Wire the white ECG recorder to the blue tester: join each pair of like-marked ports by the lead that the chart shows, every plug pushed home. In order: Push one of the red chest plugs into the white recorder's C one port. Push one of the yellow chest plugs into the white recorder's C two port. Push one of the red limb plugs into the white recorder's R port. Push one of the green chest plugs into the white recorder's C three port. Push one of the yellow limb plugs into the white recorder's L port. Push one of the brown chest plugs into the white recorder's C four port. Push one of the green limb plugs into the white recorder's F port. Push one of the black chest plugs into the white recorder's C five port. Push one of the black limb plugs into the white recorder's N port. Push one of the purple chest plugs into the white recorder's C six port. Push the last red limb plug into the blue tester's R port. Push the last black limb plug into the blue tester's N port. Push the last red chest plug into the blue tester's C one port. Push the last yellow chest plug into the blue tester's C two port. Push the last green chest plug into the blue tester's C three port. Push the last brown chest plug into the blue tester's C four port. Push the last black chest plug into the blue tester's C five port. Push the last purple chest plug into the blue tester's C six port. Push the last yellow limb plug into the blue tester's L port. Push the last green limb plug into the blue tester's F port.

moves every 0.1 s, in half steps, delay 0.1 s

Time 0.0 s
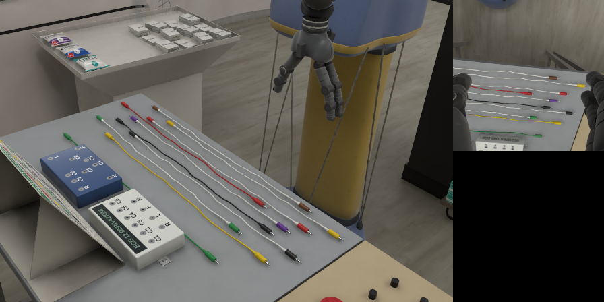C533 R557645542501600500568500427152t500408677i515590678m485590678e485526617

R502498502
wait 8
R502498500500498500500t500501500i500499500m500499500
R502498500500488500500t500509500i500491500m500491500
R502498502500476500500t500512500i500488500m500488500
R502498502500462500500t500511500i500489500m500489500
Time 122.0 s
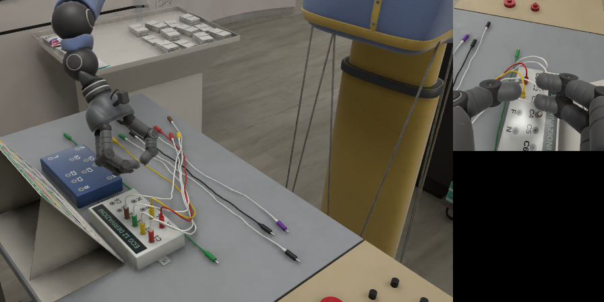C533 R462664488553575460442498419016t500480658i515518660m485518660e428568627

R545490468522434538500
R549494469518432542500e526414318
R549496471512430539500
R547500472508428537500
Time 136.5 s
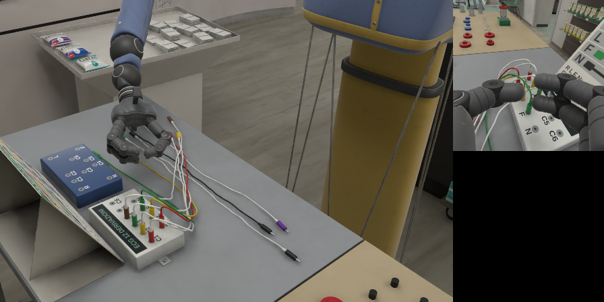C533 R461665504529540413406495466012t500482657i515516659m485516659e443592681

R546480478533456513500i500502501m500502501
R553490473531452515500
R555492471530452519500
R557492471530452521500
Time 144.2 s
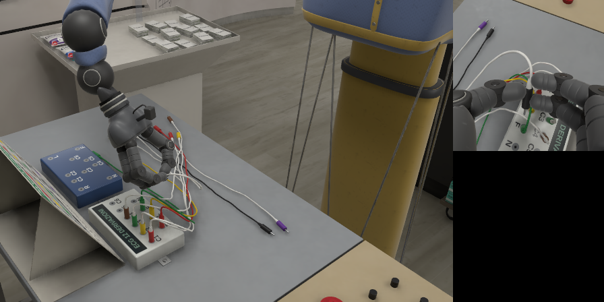C533 R469669486556574462443501418005t500485658i515512660m485513660e429574629

R432500521470554473500e520562647
R438498520470550477500e527556631
R448504515468546481500e533560612
R457514512466542483500e539564594
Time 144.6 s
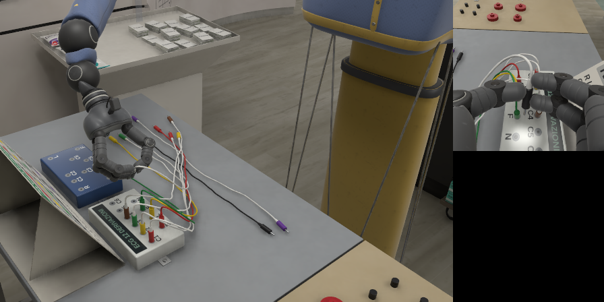C533 R453668490547554430417501445005t500485658i515512660m485513660e434586656

R463520510463540484500e543568579
R473530509463534486500
R489544505461526486500
R502554500459522488500
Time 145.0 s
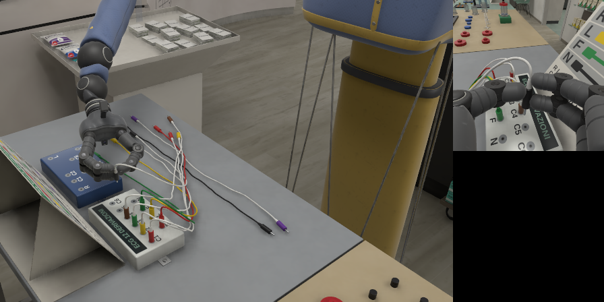C533 R445673492532530410406501467005t500485658i515512660m485513660e443600668

R506554501461520490500
R510548501467516493500
R510530501478510496500
hold
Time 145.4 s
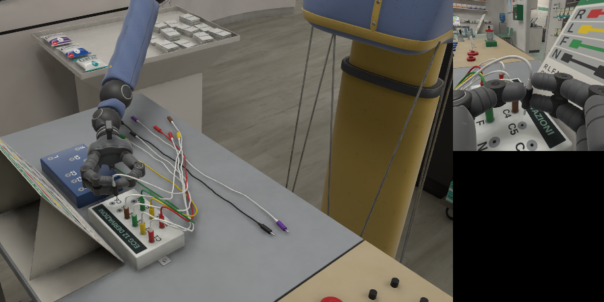C533 R444683492522506403403501478005t500485658i515512660m485513660e453617668

R506498497496502502500
hold
R504498498498502500500
hold
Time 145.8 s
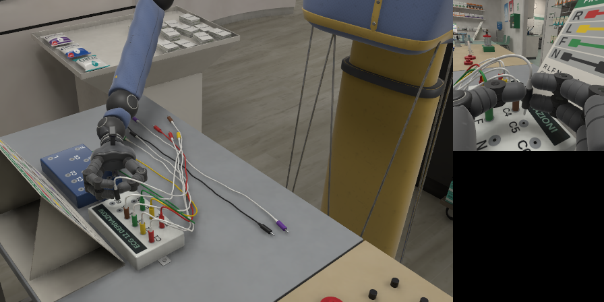C533 R445683492521503402402500479005t500485658i515512660m485513660e454618668

hold
hold
hold
R502508502
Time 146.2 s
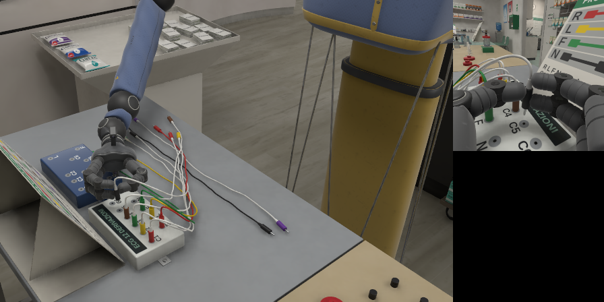C533 R445683492520503402402500480005t500485658i515512660m485513660e454618668

R502518504
R502518502
R502510496e499504486
R505506490
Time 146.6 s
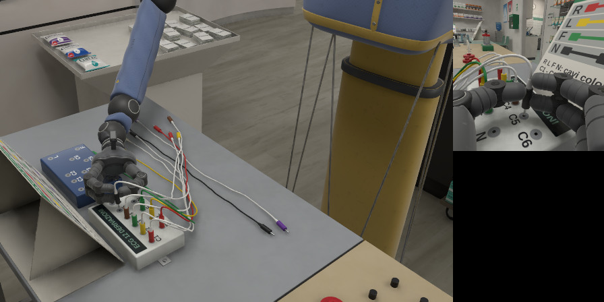C533 R444687492520502402402500480005t500485658i515512660m485513660e454620666

R507506491502500502500
R508506501499500506500
R505502507499500508500
R505504509499500506500
